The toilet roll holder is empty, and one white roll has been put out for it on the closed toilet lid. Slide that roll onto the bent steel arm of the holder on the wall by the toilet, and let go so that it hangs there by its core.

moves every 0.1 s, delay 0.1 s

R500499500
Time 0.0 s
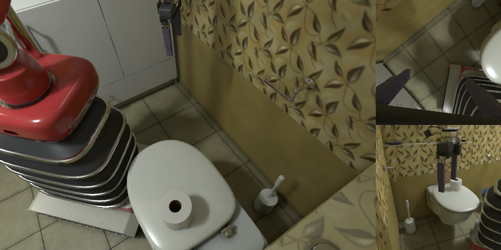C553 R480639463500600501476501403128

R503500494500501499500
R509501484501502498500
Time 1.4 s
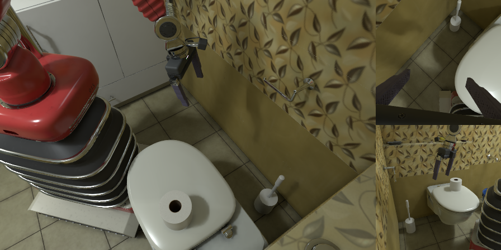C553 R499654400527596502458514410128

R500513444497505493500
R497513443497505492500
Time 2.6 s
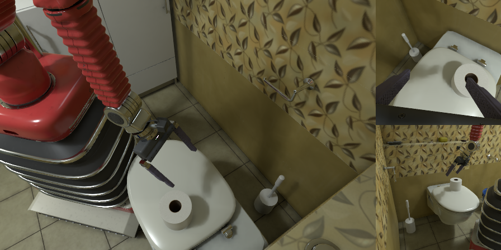C553 R483673332553581474445509417128

R475517458490503494500
R478516464490502495500
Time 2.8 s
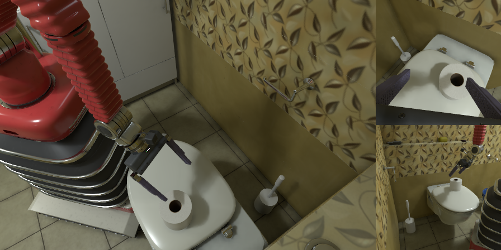C553 R478677324556577468444506417128

R482513474491502496500
R487511483492501496500
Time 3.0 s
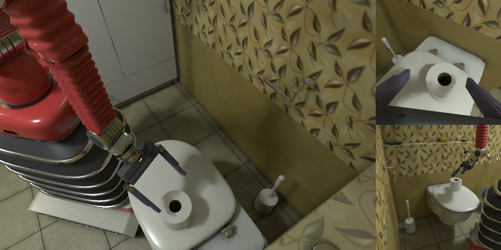C553 R475680319557573463443503418128

R492507490494500498500
hold
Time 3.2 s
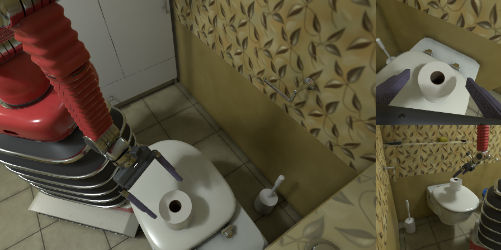C553 R473681317558571461444501417128

hold
hold
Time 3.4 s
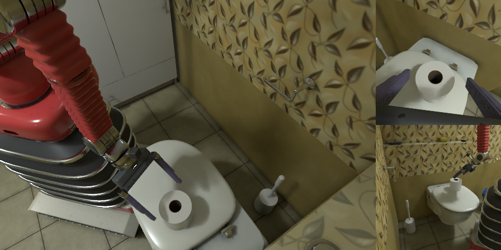C553 R473681317558571460444500417128

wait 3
R500498500
hold
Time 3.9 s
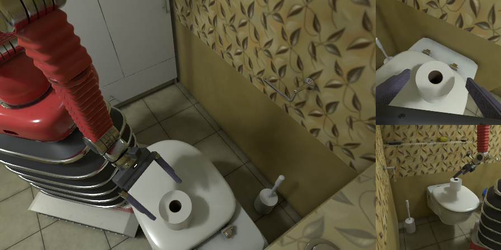C553 R473681317558571460444500417128

hold
R500500500
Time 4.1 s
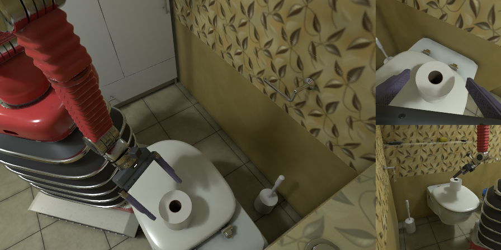C553 R473681317558571460444500417128

R503508500
R507517500
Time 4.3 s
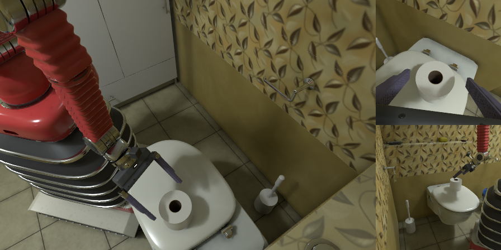C553 R474682317558571460444500417128

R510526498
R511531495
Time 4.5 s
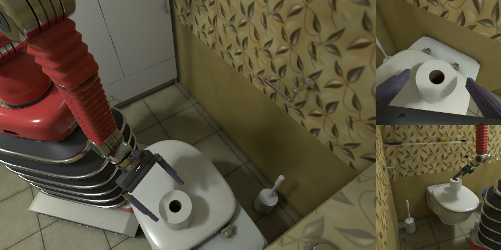C553 R476688317558571460444500417128

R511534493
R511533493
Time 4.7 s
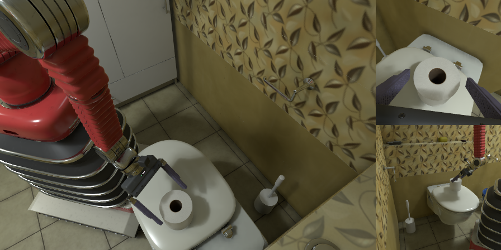C553 R479697315558571460444500417128

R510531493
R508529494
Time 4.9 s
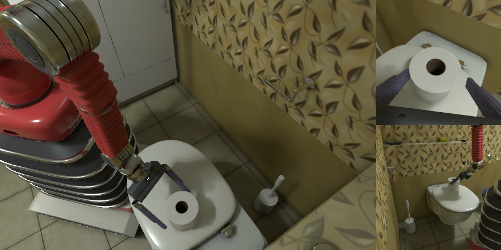C553 R481704314558571460444500417128

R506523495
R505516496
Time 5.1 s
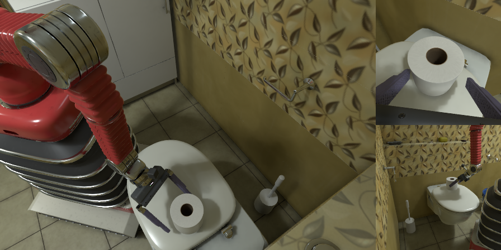C553 R482709313558571460444500417128

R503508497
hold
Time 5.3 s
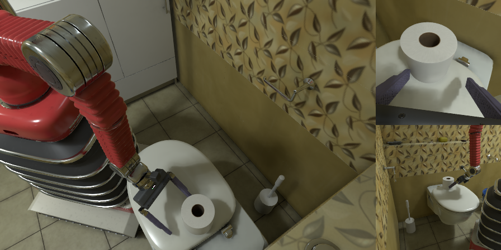C553 R483710312558571460444500417128

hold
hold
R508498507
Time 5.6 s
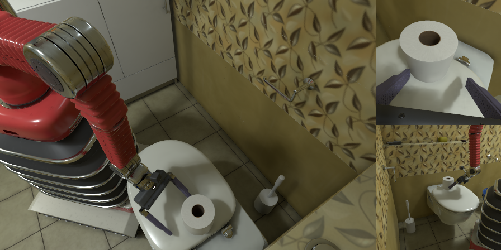C553 R483710312558571460444500417128

R517498511
R525499506
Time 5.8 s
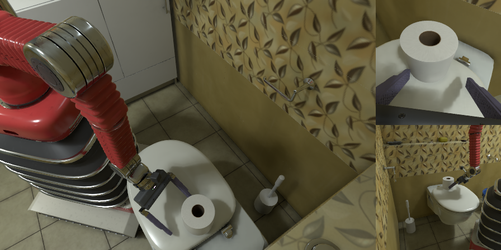C553 R485710314558571460444500417128

R527499496
R527499489
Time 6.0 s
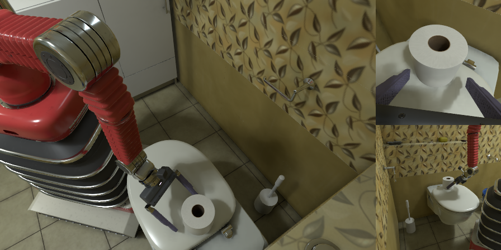C553 R492710314558571460444500417128

R525498486
R521498486
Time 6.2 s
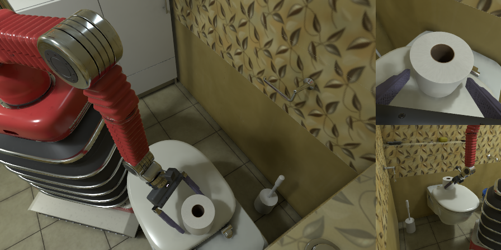C553 R496710312558571460444500417128

R516498489
R509498494
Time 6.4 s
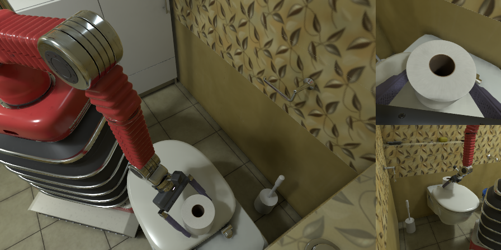C553 R501710309558571460444500417128

hold
hold
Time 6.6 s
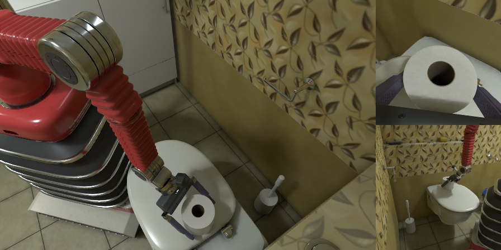C553 R502710308558571460444500417128

hold
R500499500500500499473
hold
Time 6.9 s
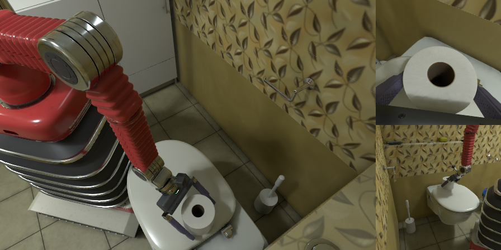C553 R502710308559571460444500417128

R499499500500500500500
hold
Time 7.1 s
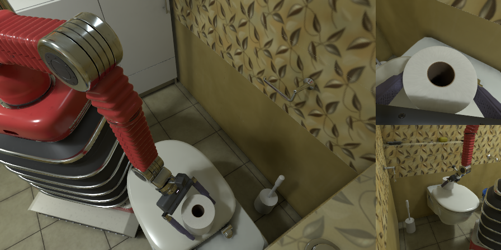C553 R502710308558571460444500417115

hold
hold
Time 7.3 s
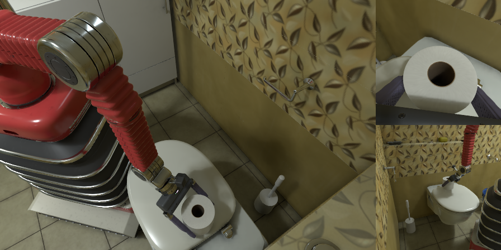C553 R502710308558571460444500417109

hold
hold
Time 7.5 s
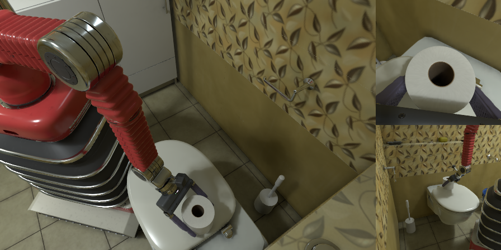C553 R502710308558571460444500417104

R501493501
R502483503
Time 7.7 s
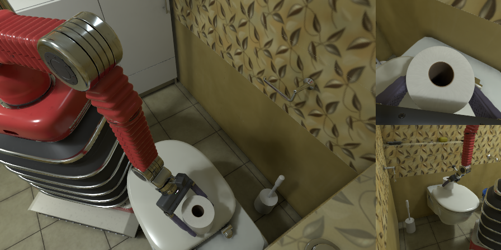C553 R502709308558571460444500417103

R506472508498499500500
R511466515494497500500
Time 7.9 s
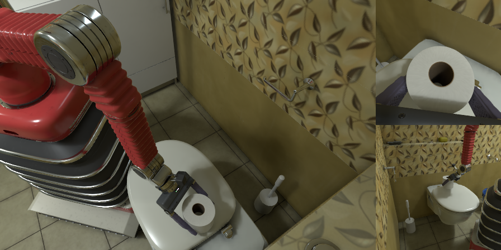C553 R503704310559570460444499417103

R518463524490494500500
R522464531487492501500
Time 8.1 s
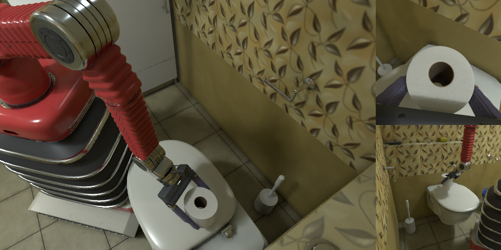C553 R506697314560568458447494415103

R524467537485492501500
R526470540484491501500
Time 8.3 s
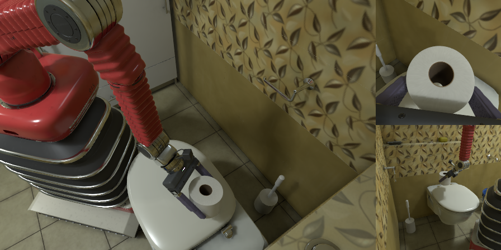C553 R511690322562564454453484413103

R525473542484490501500
R525475542484490501500
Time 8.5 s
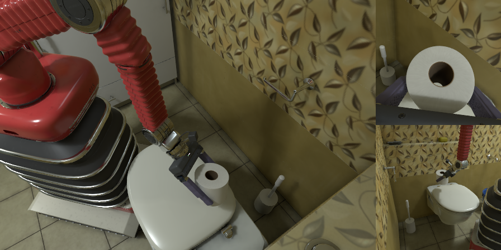C553 R517684330565559452459473413103

R523478542484491500500
R521480542483491500500
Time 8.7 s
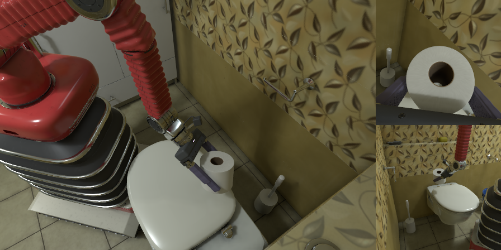C553 R522680339568554449465463414103

R520481542483490501500
R519482543483490501500
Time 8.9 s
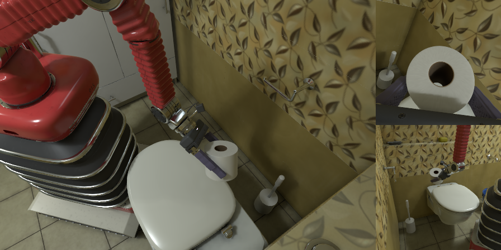C553 R527675350571547448473449418103

R518483543484490500500
R516485543484490500500
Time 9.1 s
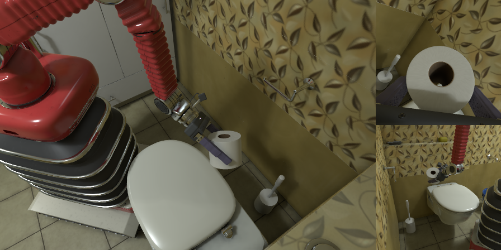C553 R529673357574542448477442422103

R516485543483490501500
R515485544483490501500
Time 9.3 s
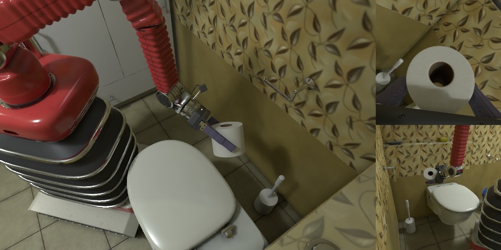C553 R534669368578535448485430430103

R514486544484490501500
R513486544484490500500
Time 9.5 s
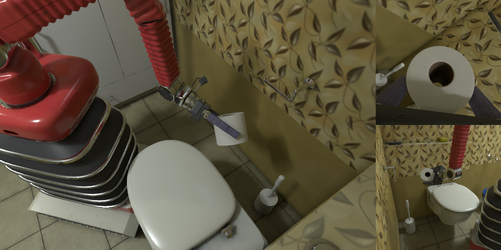C553 R536667377581530450490423437103

R513487546483490500500
R512488547483490501500
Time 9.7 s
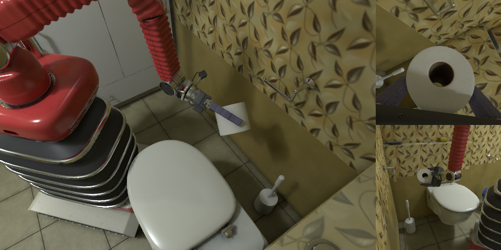C553 R538665384584525452494417445103

R511488548484490501500
R510488549484490500500
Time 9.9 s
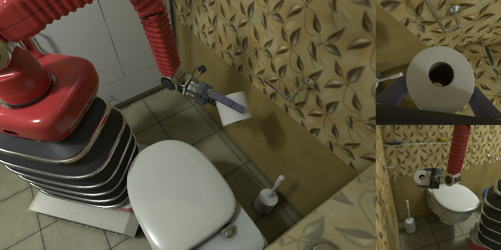C553 R541663394587521455498411455103

R510489550484490500500
R510490552483490501500
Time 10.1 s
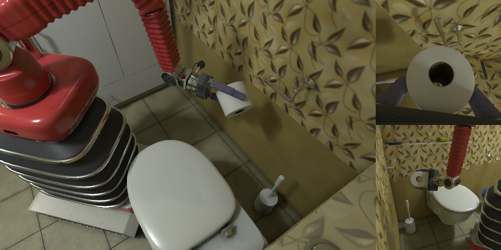C553 R543661405590516459501406465103

R510490553483490501500
R510490555484490501500
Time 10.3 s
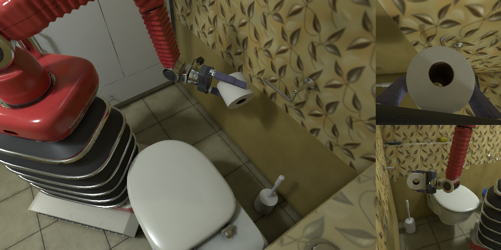C553 R546659418593512465505402481103

R511491555485491501500
R512493555486491500500
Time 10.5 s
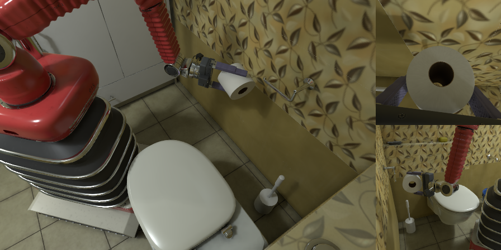C553 R548657430595509469507401492103

R514496549488492500500
R516497540490494500500
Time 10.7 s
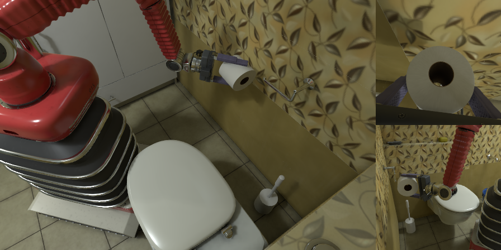C553 R550657438596507473507400499103

R517499529494496501500
R516500519
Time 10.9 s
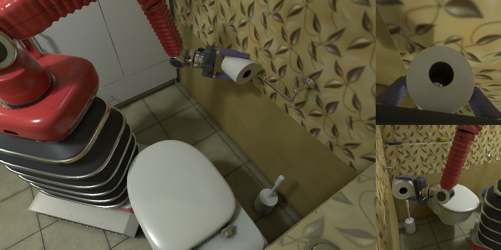C553 R554657444597506475507400504103

R512500509500499500500
R505500503
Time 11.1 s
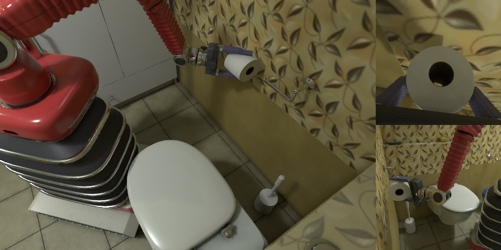C553 R557657447597506476507400504103

hold
R499499500500499500500
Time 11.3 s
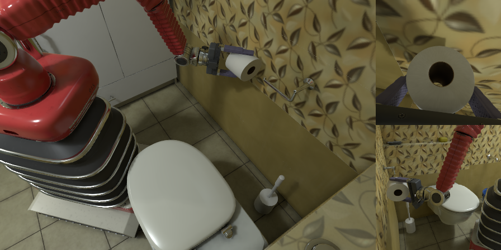C553 R557657447597506476507400504103

R500498500
hold
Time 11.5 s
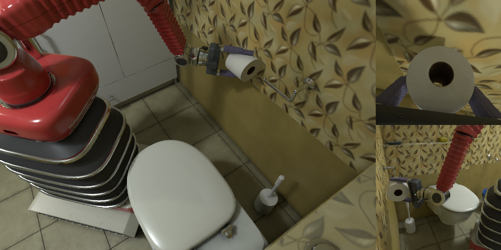C553 R557657447597506476507400504103

R504498497
R511499493
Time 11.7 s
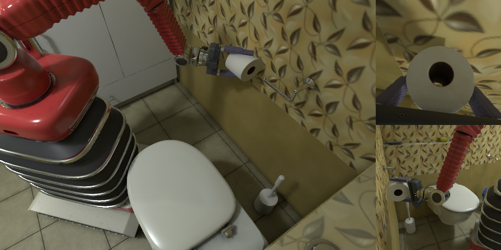C553 R558657446597506476507400504103

R517499487
R518499483
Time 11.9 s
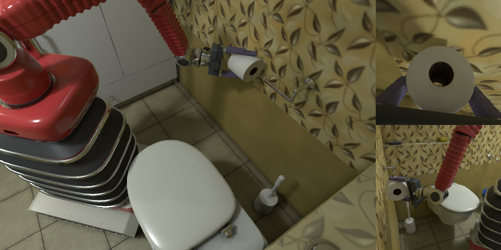C553 R562657443597506476507400504103

R517499478
R516498475
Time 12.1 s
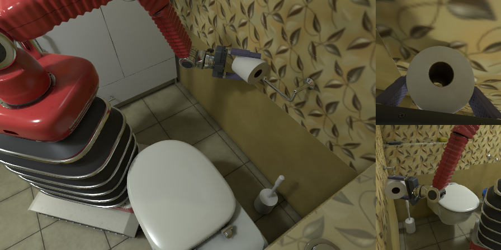C553 R565657440597506476507400504103

R516498473
R516498473
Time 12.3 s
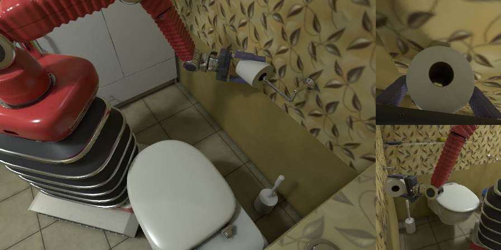C553 R569657433597506476507400504103

R516499472
R517498472
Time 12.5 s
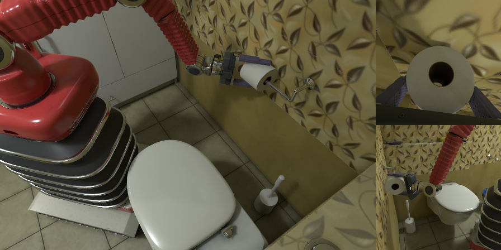C553 R573657427597506476507400504103

R517498472
R516498472
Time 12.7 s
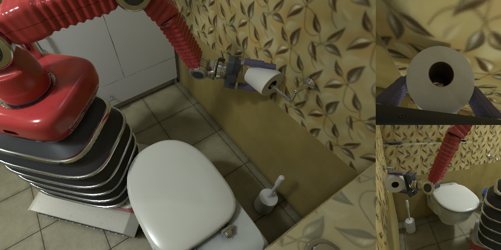C553 R575657423597506476507400504103

R515499474
R513499477
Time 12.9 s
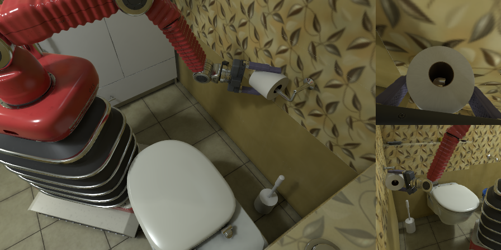C553 R579657417597506476507400504103

R511500481
R509502483
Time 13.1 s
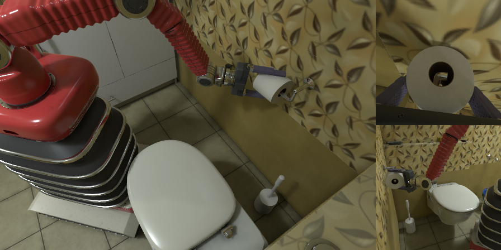C553 R582658412597506477507400504103

R507505488
R504509493
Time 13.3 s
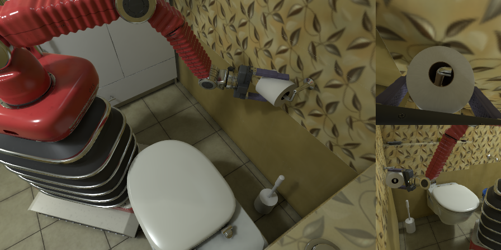C553 R583659410597506476507400504103

R501508498
hold
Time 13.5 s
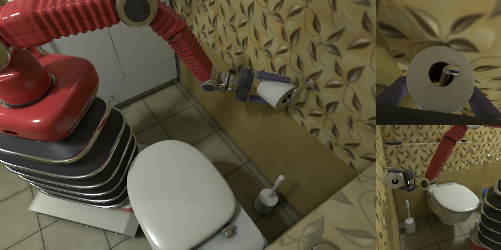C553 R583661409597506476507400504103

hold
R500499500500500500525
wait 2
